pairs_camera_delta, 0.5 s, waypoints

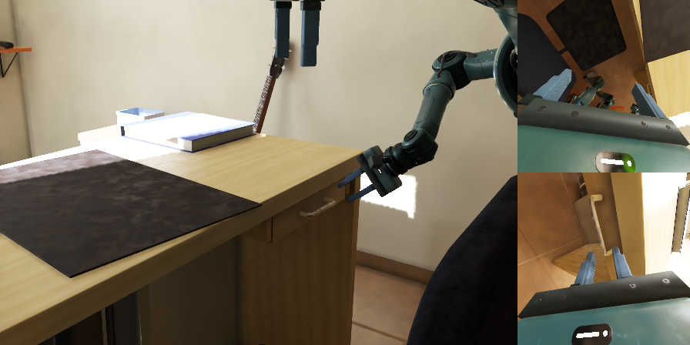R 216 45 1328, -68 50 53, -52 -85 14, 31. L 52 -173 798, 0 95 30, -26 -29 92, 110. Camera 510, 0 -95 -30

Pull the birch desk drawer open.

R: position x=-40 y=+39 z=+37 rotation rx=+0.4 ry=+0.1 rz=-0.1 grip=-3 | L: position x=+0 y=+0 z=+0
